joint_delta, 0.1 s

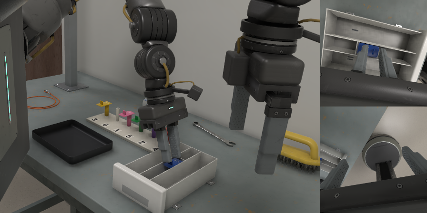R joints 132 -2 -107 94 -69 41 -173, 457 14 1022, 0 0 -100, 0 -100 0, 110. L joints -44 127 25 140 -36 -10 115, 402 311 833, 24 -24 -94, -70 -71 0, 23. Torso joints 603. Camera 293 -397 1222, 10 93 -36, 99 -7 8

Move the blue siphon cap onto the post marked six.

R500500500501500500500500 L483499499497507486492500
